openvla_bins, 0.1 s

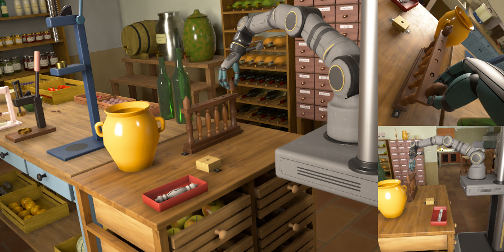R 152 -147 1510, 15 94 32, -89 27 -37, 18, tips 12 22 105, 18 53 105, 3 52 105. Base. Camera 506, -10 -95 -30

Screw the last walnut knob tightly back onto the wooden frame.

128 130 129 128 128 128 11 128 128 128 128 128 128 128 128 128 128 128 128
